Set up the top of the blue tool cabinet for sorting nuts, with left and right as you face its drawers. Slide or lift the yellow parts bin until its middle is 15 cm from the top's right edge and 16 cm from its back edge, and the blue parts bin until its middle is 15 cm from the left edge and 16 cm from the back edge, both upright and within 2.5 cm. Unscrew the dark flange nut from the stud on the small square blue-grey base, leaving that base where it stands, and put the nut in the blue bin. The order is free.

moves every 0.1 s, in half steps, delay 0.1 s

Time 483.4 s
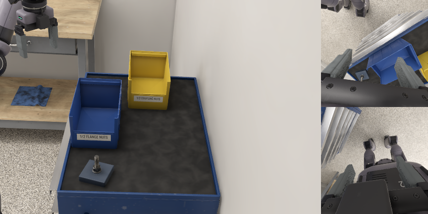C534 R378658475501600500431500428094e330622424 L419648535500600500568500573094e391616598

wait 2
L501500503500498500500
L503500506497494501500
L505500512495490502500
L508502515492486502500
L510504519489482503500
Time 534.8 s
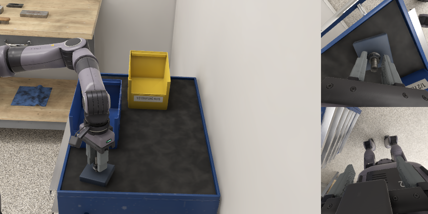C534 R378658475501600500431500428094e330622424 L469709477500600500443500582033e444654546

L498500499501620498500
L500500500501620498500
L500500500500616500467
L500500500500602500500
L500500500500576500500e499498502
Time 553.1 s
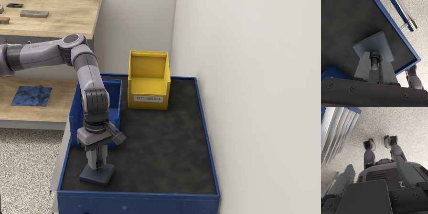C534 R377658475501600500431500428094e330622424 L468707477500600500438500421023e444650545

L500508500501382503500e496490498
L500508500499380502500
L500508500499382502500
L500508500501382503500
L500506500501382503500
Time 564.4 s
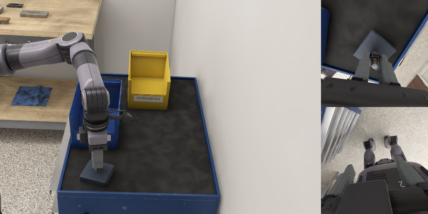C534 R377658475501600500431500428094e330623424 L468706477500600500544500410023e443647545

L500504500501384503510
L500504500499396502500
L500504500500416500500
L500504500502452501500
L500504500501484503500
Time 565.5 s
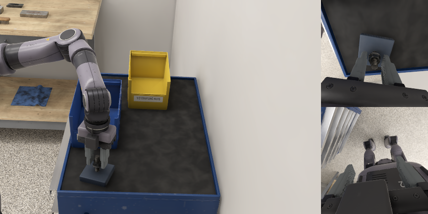C534 R378658475501600500431500428094e330622424 L469707477500600500591500459033e442646544

L500500500500616500500e501506503
L500498500500616500500
L500498500498620499500
L500500500498618499500
L500500500498618499500
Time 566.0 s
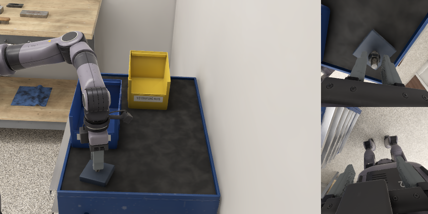C534 R377658475501600500431500428094e330622424 L468707477499600500505500400033e443649545

L500498500498620499500e502504501
L500500500499620497500
L500500500499616497500
L500500500501616498500
L500500500500618500500
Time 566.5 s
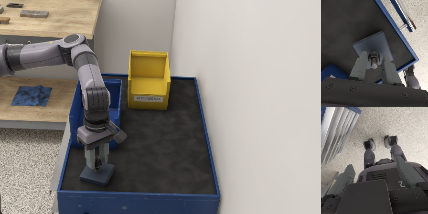C534 R378658475501600500431500428094e330622424 L468706477500600500412500453033e444651545

L500500500500618500500
L502500501498618499500e500500500
L500500500498618499500
L498500499501618498500
L500500500501618498500
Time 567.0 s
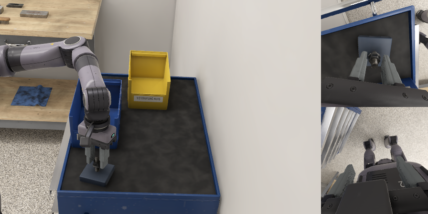C534 R377658475501600500431500428094e330623424 L468706477500600500419499559033e444653545

L500500500500618500500
L502500501500618500500
L500500500499616497500
L500500500499616497500e501500503
L500500500500616500467
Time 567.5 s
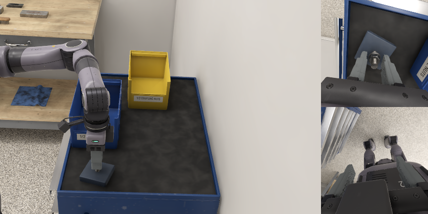C534 R378658475501600500431500428094e330622424 L468706477500600500517500599033e445655545

L500500500500604500500
L500500500501576498500
L500500500500500500500
L500500500500424500500
L500502500500388500500e498492499
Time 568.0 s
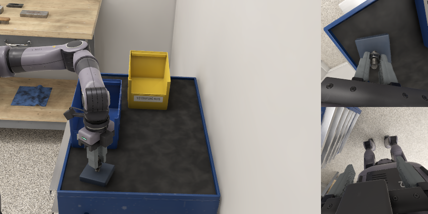C534 R377658475501600500431500428094e330622424 L468706477500600500542499591023e445656545

L500506500499380502500
L500506500499382502500
L500506500501382503500
L500506500501382503500e498492499
L500506500499382502500
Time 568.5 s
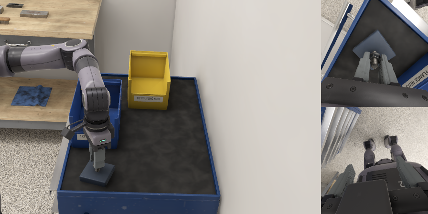C534 R377658475501600500431500428094e330622424 L468706477500600501437499577022e444654545

L500506500500380500500
L498504499501382503500
L498504499501382503500
L498504499499382502500e497488501
L498504499499382502500
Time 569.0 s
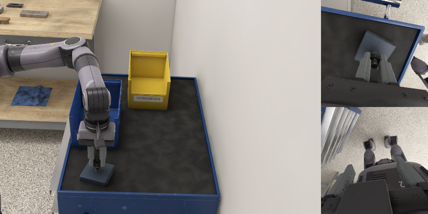C534 R377658475501600500431500428094e330622424 L469706477500600500403500477020e444652545

L498506499501382503500
L498506499501382503500
L498506499499382502500
L498506499499382502500
L498506499499380502500e496488498
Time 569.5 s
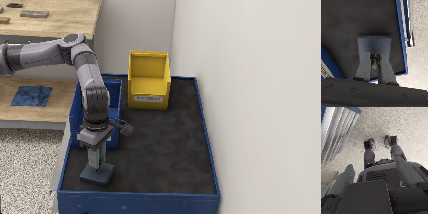C534 R377658475501600500431500428094e330622424 L469706477501600500478500402020e443650545

L498506499499380502500
L498506499499382502500
L498504499499382502500
L498502499499384502513
L498500499499396502500e495484497
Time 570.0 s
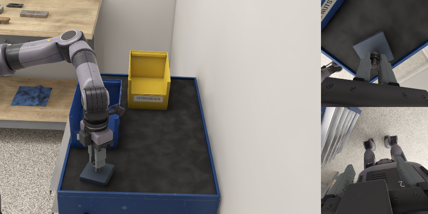C534 R377658475501600500431500428094e330623424 L469706477501600500578499438020e442647545

L498500499499416502500
L498502499499452502500
L500500500499482502500
L502500501
hold
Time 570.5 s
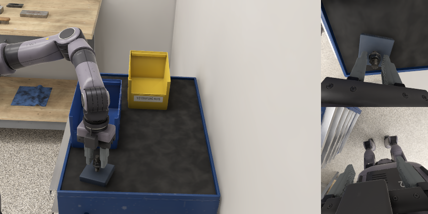C534 R378658475501600500431500428094e330622424 L468706477500600500597500474033e442645544

hold
hold
L500500500500550500500
L500500500500600500500
L500500500500616500500
L500500500500618500500
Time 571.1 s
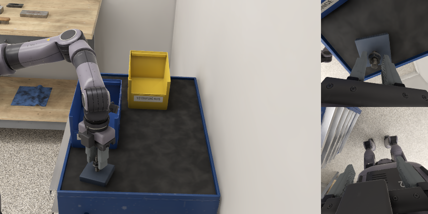C534 R378658475501600500431500428094e330622424 L468706477500600500566500424033e443647545

L500498500499618497500
L500498500499618497500e501502503
L500500500500618500500
L500500500500618500500
L500500500500618500500
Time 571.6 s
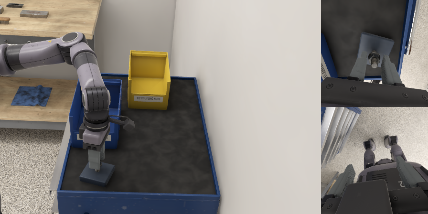C534 R377658475501600500431500428094e330622424 L468706477500600500461500408033e443650545

L500500500501618498500
L500500500499618497500
L500500500500620500500
L500500500500618500500e501502498
L500498500500618500500
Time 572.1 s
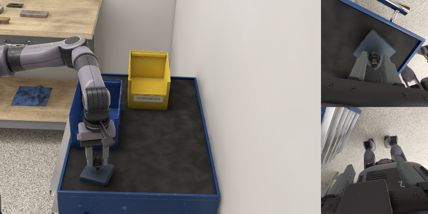C534 R378658475501600500431500428094e330622424 L469706477500600500400500495033e444652545

L500498500500618500500
L500500500498618499500
L500502500498618499500
L500500500501618498500e500502500
L500500500501618498500
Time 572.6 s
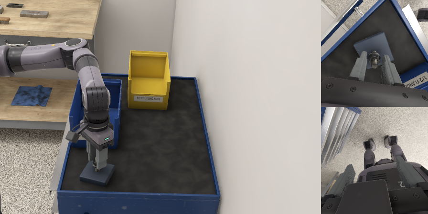C534 R378658475501600500431500428094e330622424 L468706477500600500452500588033e445654545

L500500500500618500500
L502502501500620500500
L502500501499616497467
L500500500501602498500e499500502
L498500499500578500500
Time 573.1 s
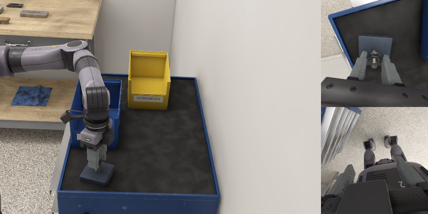C534 R378658475501600500431500428094e330622424 L469706477501600500554499584033e445655545

L499500497500500500500
L500500500500424500500
L500502500500388500500
L500504500499380502500e499492497
L500506500499382502500
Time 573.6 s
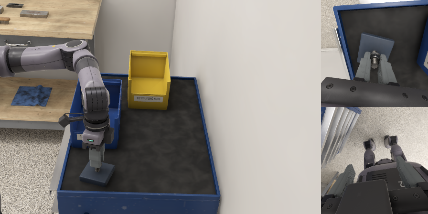C534 R377658475501600500431500428094e330622424 L468706477500600500498500600020e445654545

L500506500499382502500
L500506500499382502500
L500506500499380502500
L500506500499382502500e499492497
L500506500499382502500
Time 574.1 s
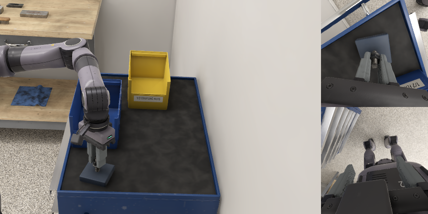C534 R377658475501600500431500428094e330622424 L468706477500600500409500542020e444653545

L498506499499382502500
L498506499501380503500
L498506499501382503500
L498506499499382502500e497490501
L498506499499382502500
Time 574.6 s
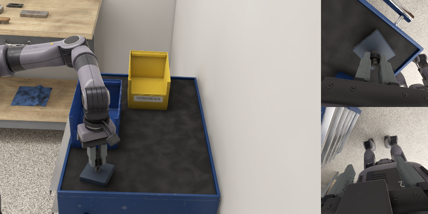C534 R377658475501600500431500428094e330623424 L469706477500600500422500437020e444651545

L498508499499382502500
L498508499499382502500
L498508499498380504500e498490499
L498508499498380504500
L498508499501382503500
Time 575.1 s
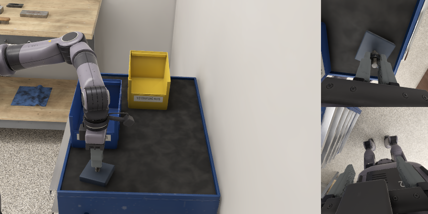C534 R377658475501600500431500428094e330622424 L469706477501600500523499403020e443648545

L498504499501382503500
L498502499499384502513
L498502499499398502500
L498502499499416502500e496490498
L498502499499452502500
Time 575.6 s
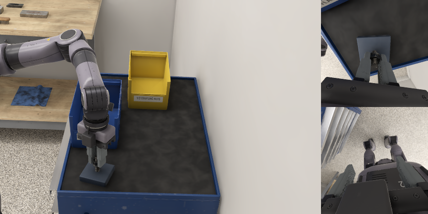C534 R378658475501600500431500428094e330622424 L468706477501600500594499466031e442646544

L500502500499484502500
hold
hold
L500500500500500500500
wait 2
L500500500500550500500
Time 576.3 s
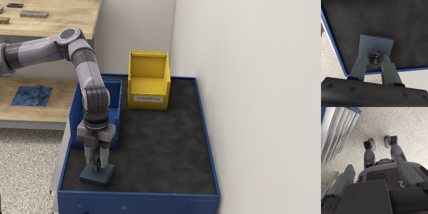C534 R378658475501600500431500428094e330622424 L468706477500600500596500473033e442646544

L500498500500600500500
L500498500501616498500
L502500501499616497500e503504499
L500500500500618500500
L500500500500618500500
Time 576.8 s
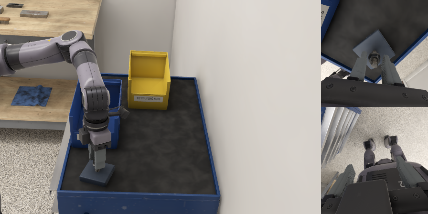C534 R377658475501600500431500428094e330622424 L468706477500600500526500403033e443648545

L500500500501618498500
L500500500499618497500
L500500500498620499500
L500500500500618500500e500502500
L501498498501618498500
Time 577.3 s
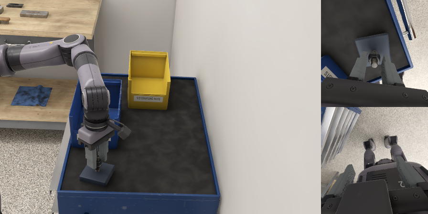C534 R378658475501600500431500428094e330622424 L468706477500600500425500434033e444650545

L501498498499618497500
L500500500500618500500
L502502501500620500500
L500500500500618500500
L500500500501618498500
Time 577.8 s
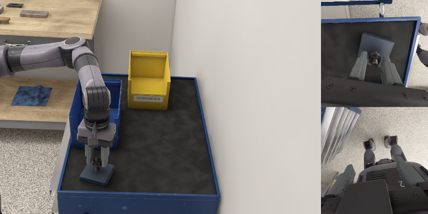C534 R378658475501600500431500428094e330623424 L469706477500600500408500540033e444653545

L500500500499618497500e501502503
L500500500500618500500
L500500500500618500500
L500500500500618500500
L500500500501620498500
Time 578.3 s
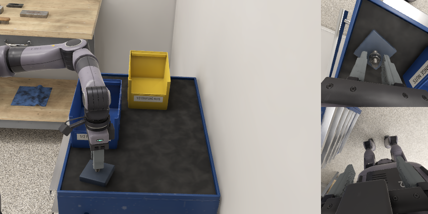C534 R378658475501600500431500428094e330622424 L469706477500600500495500600033e445655545

L500500500499616497467e501500498
L498500499500602500500
L500500500500576500500
L500500500500498500500
L500500500500422500500
